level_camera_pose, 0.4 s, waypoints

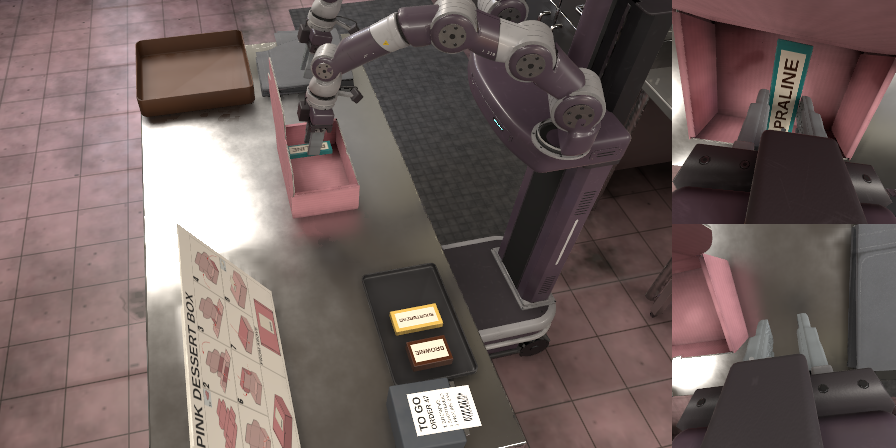R -63 925 1324, -26 96 -12, -22 6 97, 30. L -47 970 1088, -17 98 -5, -21 1 98, 33. Base. Camera 1086, 1 76 65, 100 -1 0
R484731581474596488478506597030 L488743522483598495479501598033 B500500500

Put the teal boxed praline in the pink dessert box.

R484731581474596489478505597029 L489757522484599495478502598030 B500499500
